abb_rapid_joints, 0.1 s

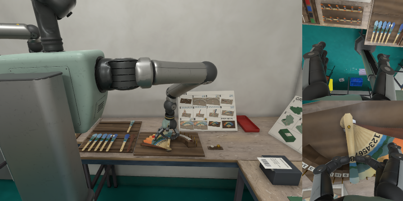R joints 83 69 -115 106 -58 -9 39, 417 -389 38, 0 4 -100, 8 100 4, 9, tips 0 -15 129, 23 89 139, 0 12 131, -23 89 139. L joints 161 55 -143 119 -84 35 -132, 418 358 416, -1 0 -100, 0 -100 0, 126, tips 0 76 145, 23 -74 147, 0 -74 147, -23 -74 147. Torso joints 824. Base. Camera -510 -392 632, 94 11 -33, 10 -99 -5
T_ROB_R: MoveAbsJ [82.6,68.6,-115.2,106.1,-57.8,-9.3,39.3], vmax, fine, tool0;
T_ROB_R: g_MoveTo 8.8;
T_ROB_R: Set_thumb [0.0,-14.8,129.4];
T_ROB_R: Set_index [23.0,88.9,139.2];
T_ROB_R: Set_middle [0.0,11.7,130.8];
T_ROB_R: Set_ring [-23.0,88.7,139.2];
T_ROB_L: MoveAbsJ [160.7,54.9,-143.2,119.2,-83.6,35.1,-131.7], vmax, fine, tool0;
T_ROB_L: g_MoveTo 126.1;
T_ROB_L: Set_thumb [0.0,75.7,144.9];
T_ROB_L: Set_index [23.0,-74.1,146.5];
T_ROB_L: Set_middle [0.0,-74.1,146.5];
T_ROB_L: Set_ring [-23.0,-74.1,146.5];
Set_torso [824.0];
Set_base [0.0,0.0,0.0];

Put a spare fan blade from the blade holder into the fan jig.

T_ROB_R: MoveAbsJ [81.6,68.1,-115.4,105.3,-56.6,-9.6,38.9], vmax, fine, tool0;
T_ROB_R: g_MoveTo 0.0;
T_ROB_R: Set_thumb [0.0,-11.8,127.8];
T_ROB_R: Set_index [23.0,89.3,138.9];
T_ROB_R: Set_middle [0.0,6.7,128.3];
T_ROB_R: Set_ring [-23.0,89.4,139.1];
Set_base [0.1,0.0,0.0];
